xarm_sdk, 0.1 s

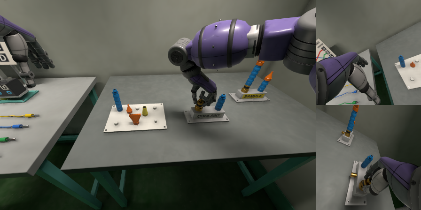R 513 -316 90, 1 0 -100, -56 -83 0, 19, tips 14 28 124, 24 61 125, 5 63 125, -10 43 56. L 577 184 262, 0 0 -100, -100 0 0, 96, tips 15 12 123, 21 -106 124, 4 -106 125, -13 -107 122. Camera 195 -26 398, 73 -23 -64, -30 -95 0
right.set_servo_cartesian([512.9, -315.7, 90.1, 180.0, -0.5, -34.3])
right.set_gripper_position(166)
right.move_thumb(14.1, 27.9, 124.3)
right.move_index(24.2, 60.7, 124.9)
right.move_middle(5.5, 62.6, 125.2)
right.move_ring(-10.1, 43.2, 56.1)
left.set_servo_cartesian([577.3, 184.0, 262.2, 180.0, 0.0, -90.0])
left.set_gripper_position(850)
left.move_thumb(15.1, 12.0, 123.1)
left.move_index(21.1, -105.7, 124.2)
left.move_middle(4.0, -106.2, 125.3)
left.move_ring(-12.5, -106.9, 121.5)

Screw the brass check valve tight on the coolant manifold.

right.set_servo_cartesian([511.5, -316.4, 90.1, 179.9, 0.0, -23.3])
right.set_gripper_position(186)
right.move_thumb(14.1, 26.9, 124.3)
right.move_index(24.2, 62.7, 124.9)
right.move_middle(5.5, 64.6, 125.2)
right.move_ring(-10.1, 43.3, 56.1)
left.set_servo_cartesian([577.0, 183.8, 262.3, 180.0, 0.0, -90.0])
